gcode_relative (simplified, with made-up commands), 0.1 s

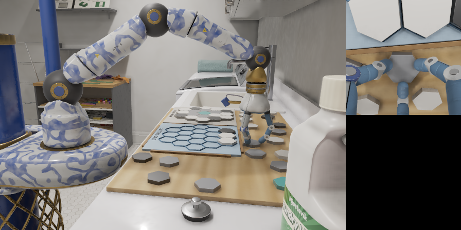R 629 123 34, 1 0 -100, 58 82 0, 37, tips 0 -26 145, 23 13 146, -23 13 146. Base. Camera 526 -784 328, -16 96 -24, 99 17 0

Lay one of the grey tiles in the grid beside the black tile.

G91 G1 X-0.9 Y-0.1 Z3.6 A-0.1 B0.1 C-0.5 S22.0
M100 (thumb) 0.0 1.8 0.2
M100 (index) -1.2 0.0 0.0
